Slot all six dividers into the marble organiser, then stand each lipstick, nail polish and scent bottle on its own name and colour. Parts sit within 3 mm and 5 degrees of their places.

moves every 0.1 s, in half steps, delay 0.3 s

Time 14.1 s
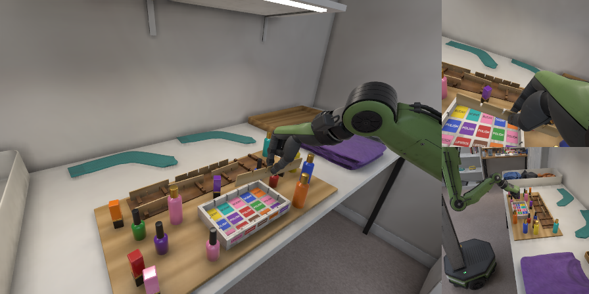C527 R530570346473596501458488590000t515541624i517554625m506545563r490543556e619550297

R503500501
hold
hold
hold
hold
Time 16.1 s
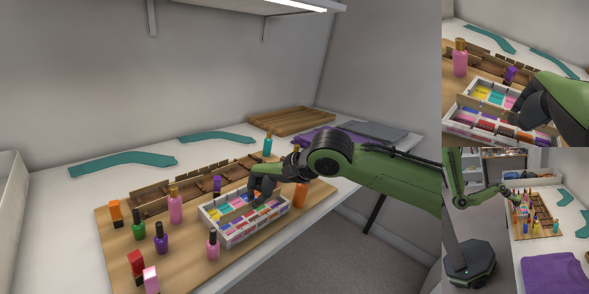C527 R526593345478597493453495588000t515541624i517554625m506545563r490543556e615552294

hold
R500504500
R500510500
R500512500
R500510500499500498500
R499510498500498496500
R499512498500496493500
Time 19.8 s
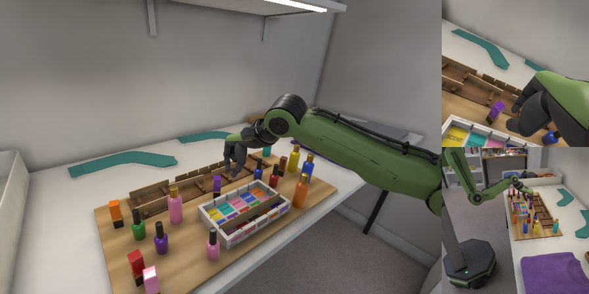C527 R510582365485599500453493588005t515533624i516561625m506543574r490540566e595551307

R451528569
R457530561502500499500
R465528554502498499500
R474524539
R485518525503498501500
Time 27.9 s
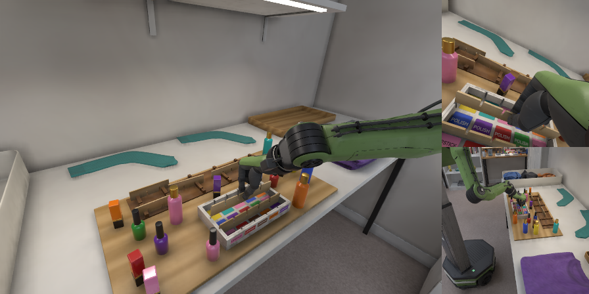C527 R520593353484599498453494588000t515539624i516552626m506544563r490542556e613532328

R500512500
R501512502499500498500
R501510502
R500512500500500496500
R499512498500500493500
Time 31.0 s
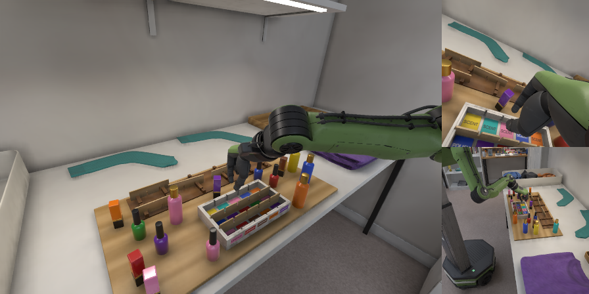C527 R509584355485599502458492590006t515532625i515562626m507544573r490540566e599539326

R400520523494498506500
R402522524494498506500
R403524526494498506500
R407524523494498506500
R415520521497496507500
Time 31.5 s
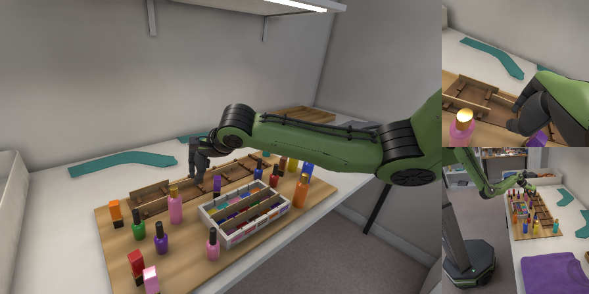C527 R482587360480598498456493590006t515532625i515562626m507544574r490540566e572544320

R425516519497496507500
R442510516
R461506512499498503500
R482502509
hold
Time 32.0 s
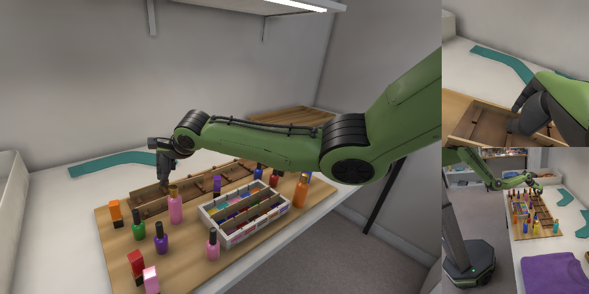C527 R459592365476597493454495589006t515532625i515562626m507544574r490540566e550539318

hold
hold
R500514500
R500528500498500501500
R499534498498500504500
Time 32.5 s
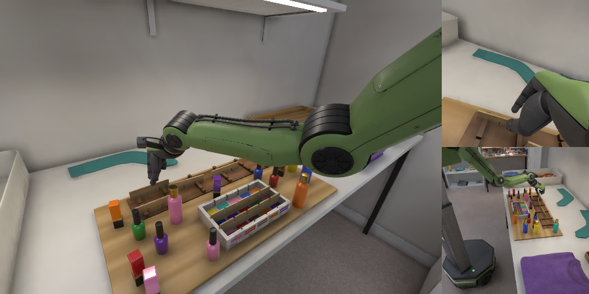C527 R456593367475597492453495588006t515532625i515562626m507544574r490540566e547538318

R500530500
R502520499
hold
hold
hold
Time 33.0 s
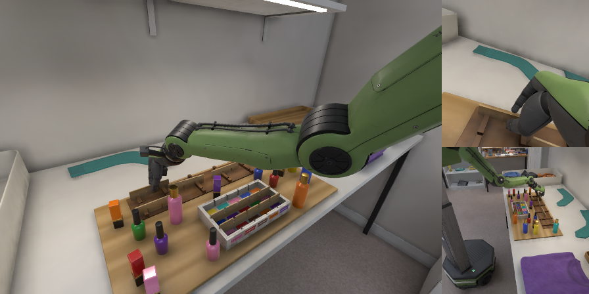C527 R456599367473596491453495588006t515532625i515562626m507544574r490540566e545538317

Rt500505500i501494500
Rt500506500i501493500
Ri501493500
Rt500505500i501493499
Rt500505500
Rt500505500i500498500
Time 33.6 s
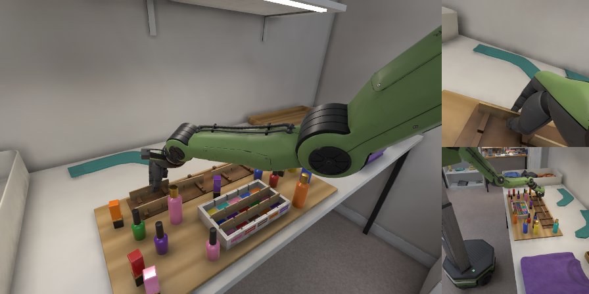C527 R456600367473596491453495588000t515536625i516557626m507544574r490540566e545538317

Rt501504498i501495498
Rt501507497i502490497m500500498r500500498
Rt501511495i502485494m500500497r500500497
Ri502487495m500500497
Rt501512496m500500497r500500497
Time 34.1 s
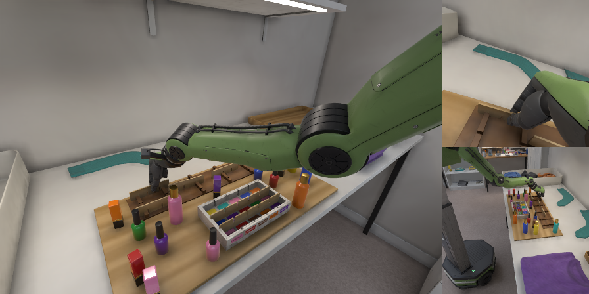C527 R456600367473596491453495588000t515539625i517554626m507544574r490540566e545538317

R500490500m500500497r500500497e500490500
R500476500m500500497e500476500
R500460500m500500497r500500497e500462500
R500448500e503456501
R500442500m500500497r500501497e503456501
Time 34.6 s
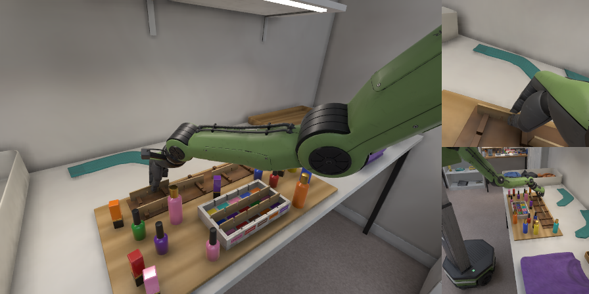C527 R456599367473596491453495588000t515539624i517552626m507544569r490540561e545537317

R500448500e503456501
R500456500t502512496m500500497r500501498e500456500
R500458500e500456500
R499456498e500456500
R501458497m500501499r500501499e500456500
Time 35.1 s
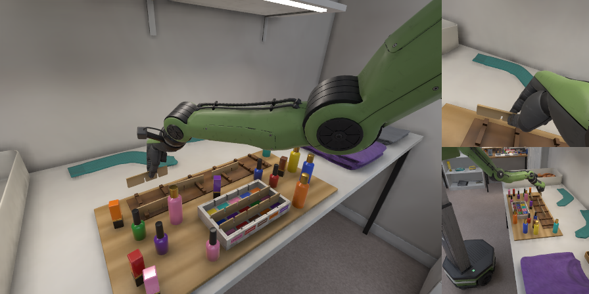C527 R456586367473596492453495588000t515539624i517552626m507544565r490541557e546524318

R502464499e497454499
R500476500e495460499
hold
hold
hold
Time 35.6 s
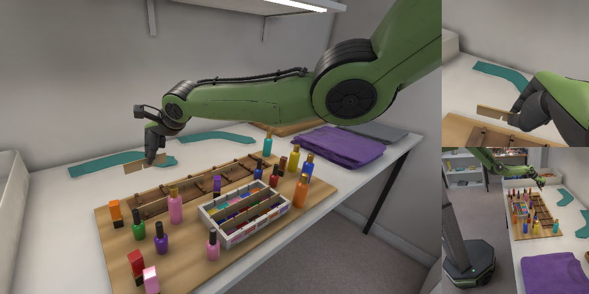C527 R456575367473596491453495588000t515539624i517552626m507545563r490543556e545513317

hold
hold
R521498499498506501500
R542498500495514503500
R569498503491524505500
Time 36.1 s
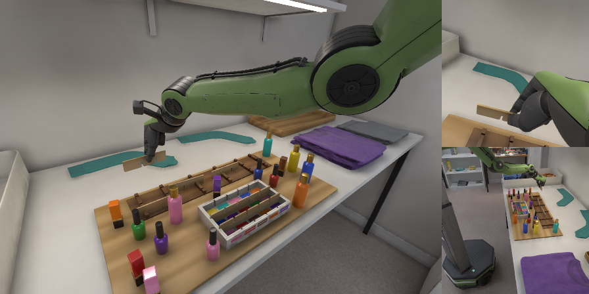C527 R456575367473596491453495588000t515539624i517552626m507545563r490543556e545513317

R586496504489530504500
R602496502491530501500
R608494501495526499500
R612494500498520497500
R614492499501518497500
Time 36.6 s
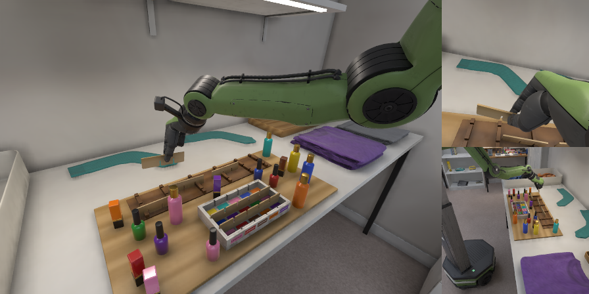C527 R473574367469595490472500596000t515539624i517552626m507545563r490543556e564518319

R611492498498524497500
R607494499495532499500
R595494499495538499500
R582496497495538499500
R571496497495540499500
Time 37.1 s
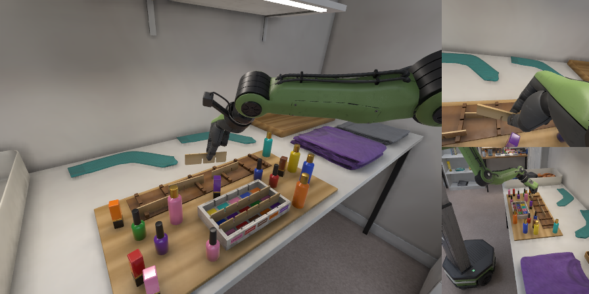C527 R502572367469595495494503600000t515539624i517552626m507545563r490543556e591517325

R564496499496540498500
R557496498496540498500
R554496496496538498500
R548496494499538498500
R546496495499540498500
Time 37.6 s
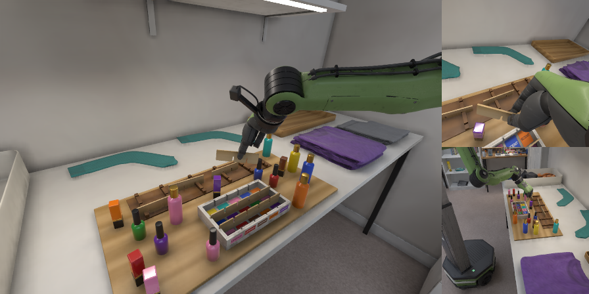C527 R520571367469595501525507597000t515539624i517552626m507545563r490543556e600513327

R544496495499540498500t503513496r500501500
R542498496501538497500
R542498496502538499500
R542496496503540498500
R541496494503540498500
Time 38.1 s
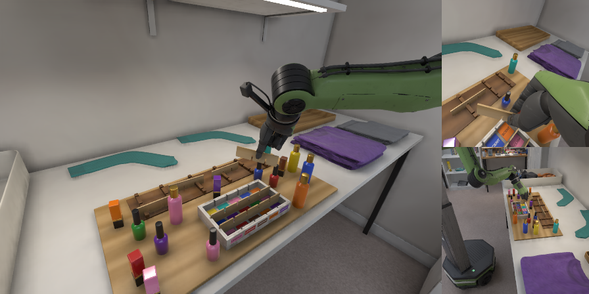C527 R533570366473595512559507580000t516540624i517552626m507545563r490543556e604512327

R539496495505538497500
R539498495505538497500
R539498495507538496500
R539496495509538495500
R544496495510536494500
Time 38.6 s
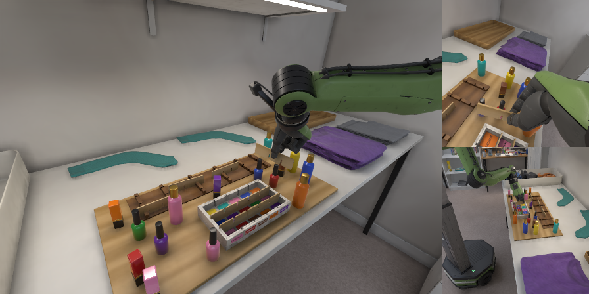C527 R544569365480595524583503556000t516540624i517553626m507545563r490544556e603513326

R565498496513528494500
R586498495516520492500
R584498496515512493500
R563498497510508494500
R534500498
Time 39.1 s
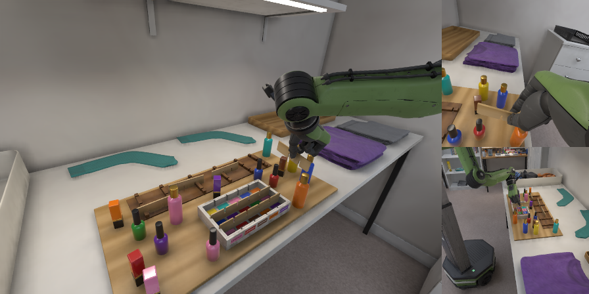C527 R559569365493592538595495531000t516540624i517553626m507545563r490544556e608512325

hold
R498500501
hold
B500500501
B500500511
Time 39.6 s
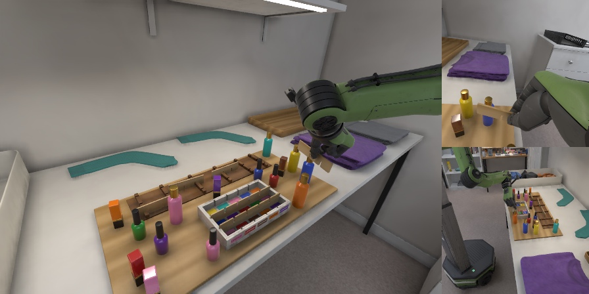C527 R568569364497591542596491527000t516540624i517553626m507545563r490544556e613509325

B500500528
R497498499 B500500547
R495498499 B500500560
B500500564
B500500559
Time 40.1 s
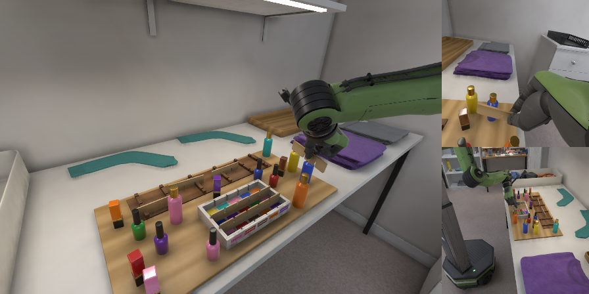C527 R559569363494591542594491533000t516540624i517553626m507545563r490544556e607509327

B500500546
B500500528
R503500501
hold
R503500501
